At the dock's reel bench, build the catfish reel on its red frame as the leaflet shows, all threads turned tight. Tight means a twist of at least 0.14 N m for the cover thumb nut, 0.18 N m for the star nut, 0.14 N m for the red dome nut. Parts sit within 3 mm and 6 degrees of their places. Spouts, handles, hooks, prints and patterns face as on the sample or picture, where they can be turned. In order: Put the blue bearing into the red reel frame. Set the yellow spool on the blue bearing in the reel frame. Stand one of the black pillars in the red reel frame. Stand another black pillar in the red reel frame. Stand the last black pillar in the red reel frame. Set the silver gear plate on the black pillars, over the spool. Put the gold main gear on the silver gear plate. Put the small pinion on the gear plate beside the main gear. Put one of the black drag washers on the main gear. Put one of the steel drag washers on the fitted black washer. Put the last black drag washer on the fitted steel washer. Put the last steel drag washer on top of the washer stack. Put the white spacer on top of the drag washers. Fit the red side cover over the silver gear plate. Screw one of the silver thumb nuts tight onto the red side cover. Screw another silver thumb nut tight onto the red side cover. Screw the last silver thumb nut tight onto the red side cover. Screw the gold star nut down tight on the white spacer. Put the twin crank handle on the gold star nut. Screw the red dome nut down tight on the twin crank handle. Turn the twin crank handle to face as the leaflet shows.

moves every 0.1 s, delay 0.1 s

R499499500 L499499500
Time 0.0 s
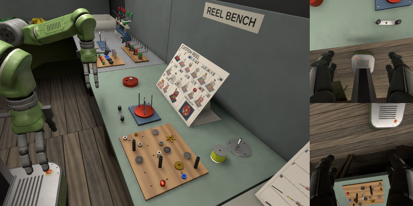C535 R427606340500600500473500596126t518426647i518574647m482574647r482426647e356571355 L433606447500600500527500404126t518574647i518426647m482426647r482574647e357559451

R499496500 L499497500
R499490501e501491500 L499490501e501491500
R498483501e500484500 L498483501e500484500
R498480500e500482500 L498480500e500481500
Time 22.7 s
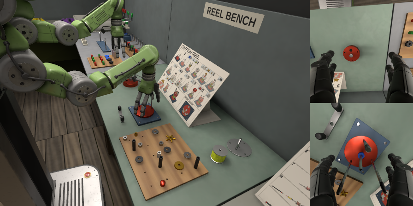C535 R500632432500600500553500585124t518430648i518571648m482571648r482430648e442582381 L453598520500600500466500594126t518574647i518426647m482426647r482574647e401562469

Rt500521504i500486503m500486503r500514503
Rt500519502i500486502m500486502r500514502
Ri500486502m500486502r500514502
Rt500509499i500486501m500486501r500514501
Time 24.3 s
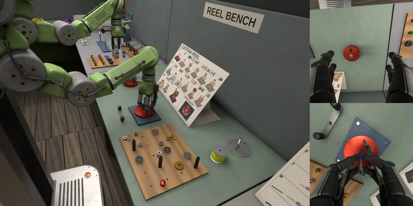C535 R500634432500600500553500585008t518488647i518512646m482512646r482488647e442582381 L452598520500600500466500594126t518574647i518426647m482426647r482574647e401562469

R500508499i500499500
R500506498
Rt500502499
R499502499500500500500i500498500
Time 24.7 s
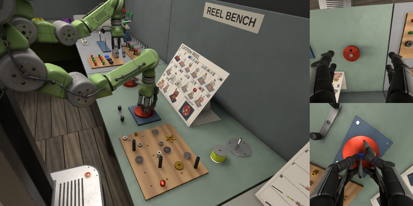C535 R500636432500600500553500585008t518487647i518512646m482512646r482488647e442583381 L452598520500600500466500594126t518574647i518426647m482426647r482574647e401562469

Rt500502499i500498501
hold
Rt500502500i500498500
hold
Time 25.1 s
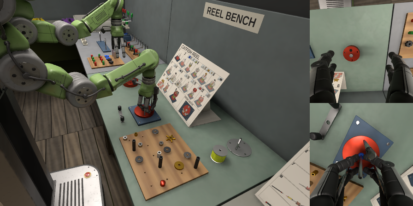C535 R500637432500600500553500585008t518488646i518512647m482512646r482488647e442583381 L452598520500600500466500594126t518574647i518426647m482426647r482574647e401562469

R499499498t500498500i500501499m500503500r500497500
R499492498i500502499
R500481499t500497499i500502499
R500465500t500498500i500502500
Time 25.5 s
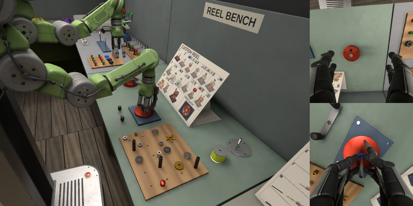C535 R500636431500600500553500585010t518487647i518513647m482513646r482487647e442583381 L453598520500600500466500594126t518574647i518426647m482426647r482574647e401562469

R499454499
R499446499
R502446494
R509459477
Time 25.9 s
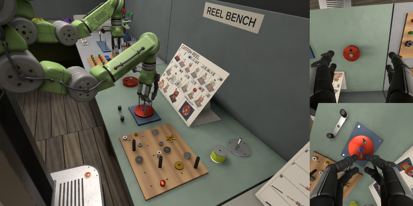C535 R500617432501600500553500585013t518485647i518514647m482515646r482485647e444577382 L452598520500600500466500594126t518574647i518426647m482426647r482574647e401562469

R517474459
R522488448
R523498446
R523504447
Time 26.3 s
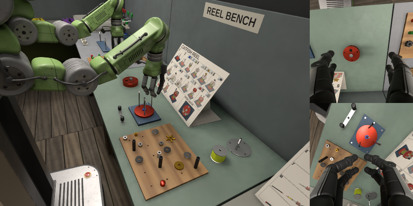C535 R507605417500600500553500585013t518485647i518514647m482515646r482485647e446569377 L452598520500600500466500594126t518574647i518426647m482426647r482574647e401562469

R520507452
R514511465
R509513478
R504507490
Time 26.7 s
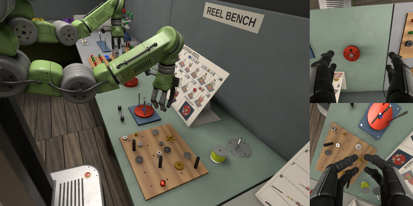C535 R516608398500600500553500585013t518485647i518514647m482515646r482485647e448571370 L453598520500600500466500594126t518574647i518426647m482426647r482574647e401562469

hold
R499500499
hold
B501499501
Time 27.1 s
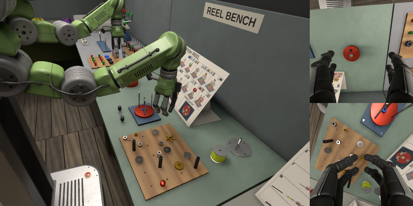C535 R517610395500600500553500585013t518485647i518514647m482515646r482485647e449572369 L453598520500600500466500594126t518574647i518426647m482426647r482574647e401562469

R499499500 B509496508
B522490520
B532486530
B534485532
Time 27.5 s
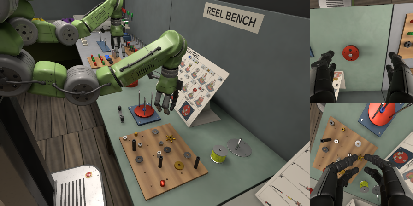C535 R520609399501600500550500586013t518485647i518514647m482515646r482485647e454572371 L452598522501600500464500593126t518574647i518426647m482426647r482574647e403562469

B529487526
B516492514
hold
hold
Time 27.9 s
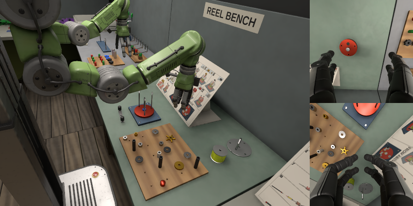C535 R537612409499600500544501590013t518485647i518514647m482515646r482485647e469572375 L460599526499600500457500590126t518574647i518426647m482426647r482574647e411562470

hold
hold
hold
hold
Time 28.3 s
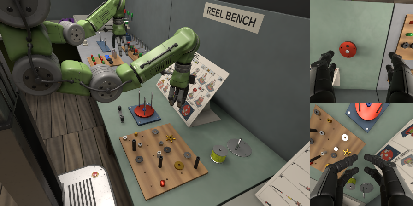C535 R531609408501600500544500590013t518485647i518514647m482515646r482485647e467572375 L454598526501600500457500590126t518574647i518426647m482426647r482574647e410562469

hold
hold
hold
R501499494500502499500t500499500i500502500m500501500r500499500
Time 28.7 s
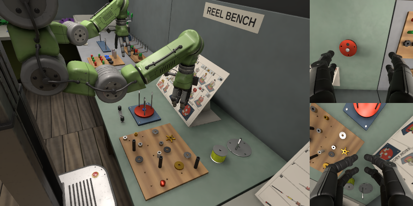C535 R534611408500600500544500590013t518485647i518514647m482515646r482485647e468572375 L458599526500600500457500590126t518574647i518426647m482426647r482574647e410562470

R509502489500505500500t500494500i500507500m500507500r500493500e508498498
R519505481500509500500t500488500i500512500m500513500r500487500e512498495
R525507474501511500500t500484500i500516500m500517500r500483500e514499493
R529508469501513500500t500485500i500516500m500516500r500484500 L501500499
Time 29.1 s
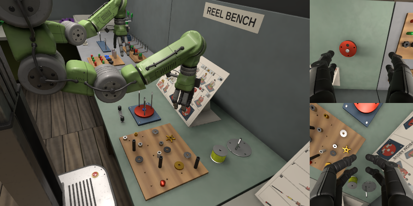C535 R537611404500600500550500586025t518479647i518520647m482520647r482480647e470572374 L456598526501600500457500590126t518574647i518426647m482426647r482574647e410562470

R531507465500515499500
R532507463500516499500
R532508464500516499500
R532509464500516499500
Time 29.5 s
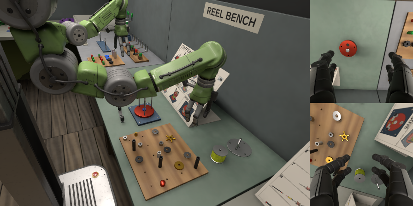C535 R552615390500600500567500574054t518465647i518535647m482535647r482465647e479571370 L457598526500600500457500590126t518574647i518426647m482426647r482574647e410562470

R532510465500516499500
R530511467500515499500
R527512470499514499500
R519513478499510499500
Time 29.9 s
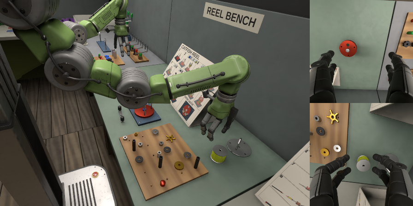C535 R566620375500600501583500556055t518464647i518536647m482536646r482464647e490569365 L457598526500600500457500590126t518574647i518426647m482426647r482574647e410562470

R511513486500506499500
R504508494
hold
hold
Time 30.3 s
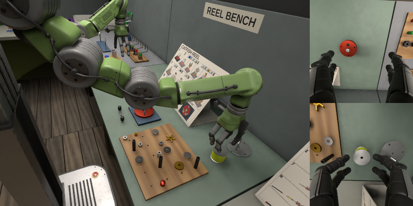C535 R572625369500600500588500547055t518464647i518536647m482536646r482464647e495567363 L457598526500600500457500590126t518574647i518426647m482426647r482574647e410562470

hold
R500509500
R500519500
R500522500
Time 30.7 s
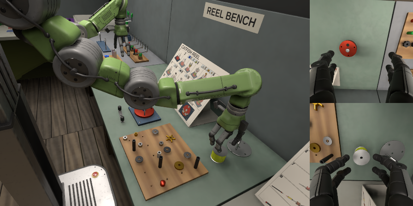C535 R572627369500600500588500547055t518464647i518536647m482536646r482464647e495567363 L457598526500600500457500590126t518574647i518426647m482426647r482574647e410562470

R500521500
R499516499
R498511499
R499505500
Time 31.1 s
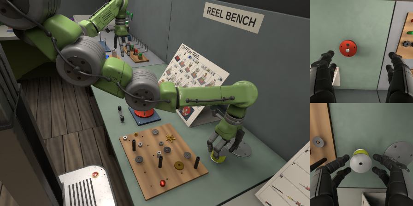C535 R573636369500600500588500547055t518464647i518536647m482536646r482464647e495569363 L457598526500600500457500590126t518574647i518426647m482426647r482574647e410562470

hold
hold
hold
R498499500499501500500t500506500i500494500m500495500r500506500
Rt500511500i500489500m500489500r500511500
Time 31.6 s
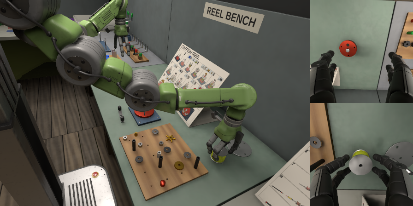C535 R573637369500600500588500547055t518464647i518536647m482536646r482464647e495569363 L457598526500600500457500590126t518574647i518426647m482426647r482574647e410562470

R499499500t500505499i500493499m500493499r500507499
Rt500501500i500499500m500499500r500501500
Rt500503499i500496499m500497499r500504499
Rt500511498i500486497m500486497r500515497
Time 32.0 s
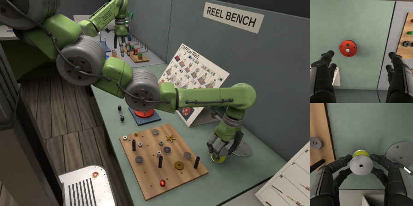C535 R573637369500600499589500546043t518470646i518529646m482529646r482471646e495569363 L457598526500600500457500590126t518574647i518426647m482426647r482574647e410562470

Rt500517495i500476493m500477493r500524493
Rt500518494i500473491m500475492r500526491
Rt500514496i500478493m500479494r500521493
Rt500511497i500482495m500484496r500517495
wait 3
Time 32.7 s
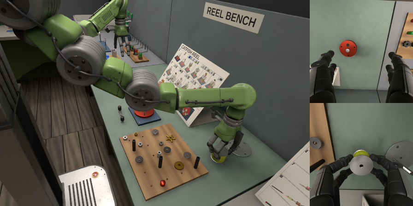C535 R573638369500600499589500546038t519474646i518528646m482527646r482473646e495569363 L457598526500600500457500590126t518574647i518426647m482426647r482574647e410562470

R499497499
R499492499
R498486500
R497477501
R494469503t499512496i500481494m500482494r500519494
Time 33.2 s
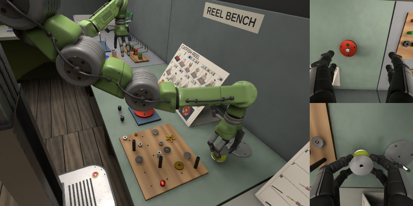C535 R573635369500600500589500546038t519474646i518528646m482527646r482473646e495569363 L457598526500600500457500590126t518574647i518426647m482426647r482574647e410562470

R483466514t499514496i500478493m500480493r500521493
R469470526t499516495i500476492m500477492r500523492
R460476535t500517495i500475491m500476492r500525491
R457481537
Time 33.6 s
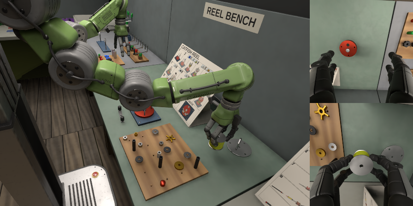C535 R566622374501600500589499546037t519474646i518527646m482527646r482473646e489571365 L457598526500600500457500590126t518574647i518426647m482426647r482574647e410562470

R457485538500501501500
R456487538
R456488538500501501500
R456488538
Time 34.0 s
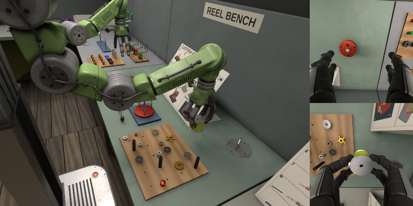C535 R547615390501600499589499545037t519474646i518527646m482527646r482473646e476575370 L457598526500600500457500590126t518574647i518426647m482426647r482574647e410562470

R456488538501501501500
R456487537
R456487537500501501500
R456488537
